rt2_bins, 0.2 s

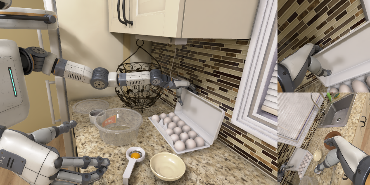R 513 -96 260, 26 92 -28, 88 -35 -34, 96, tips 15 -12 123, 21 106 124, 4 106 125, -13 107 122, -28 104 102. L 660 535 148, 39 28 -88, -65 -60 -47, 71, tips 15 -4 125, 21 -89 126, 4 -90 125, -13 -90 122, -28 -91 108. Camera 710 -327 477, -33 88 -34, 93 36 3

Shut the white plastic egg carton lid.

0 128 128 128 128 128 128 0 128 128 128 128 128 128 128 128 128 128 128 128 128 128 128 115 112 133 125 133 128 63 128 128 128 128 128 128 128 129 128 128 128 128 128 127 128
